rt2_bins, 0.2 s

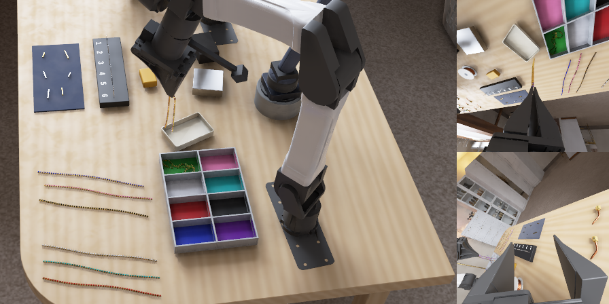R 308 -378 111, 75 61 -25, 37 -70 -61, 75. L 250 70 149, 25 -19 -95, 63 78 1, 2. Camera 507 1007 1100, -25 -61 -75, -96 28 9

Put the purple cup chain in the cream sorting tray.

0 128 128 128 128 128 128 0 115 118 125 130 129 125 248
